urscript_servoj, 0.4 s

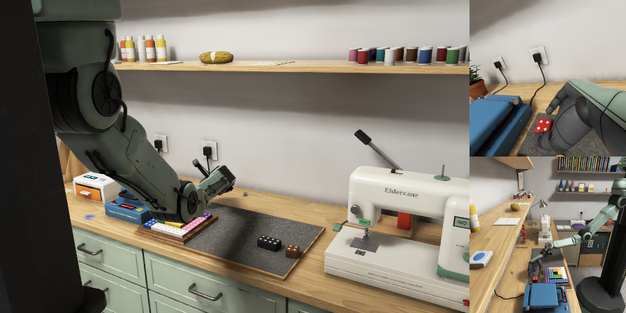R joints -1 38 47 48 -42 4, 853 170 65, 14 75 -65, 99 -17 2, 26, tips 19 25 149, 19 87 150, 8 53 90, -13 48 80. Torso joints 643. Base. Camera -400 -419 632, 90 31 -29, 31 -95 -4
servoj([-0.0099, 0.6660, 0.8230, 0.8322, -0.7245, 0.0627])
rq_move(197)
set_thumb([0.019, 0.025, 0.149])
set_index([0.019, 0.087, 0.150])
set_middle([0.008, 0.053, 0.090])
set_ring([-0.013, 0.048, 0.080])
set_torso([0.643])
set_base([0.000, 0.000, 0.0000])

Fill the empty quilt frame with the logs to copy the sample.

servoj([-0.0246, 0.6822, 0.7534, 0.8658, -0.6755, 0.0184])
rq_move(216)
set_thumb([0.019, 0.031, 0.148])
set_index([0.020, 0.080, 0.150])
set_middle([0.007, 0.053, 0.090])
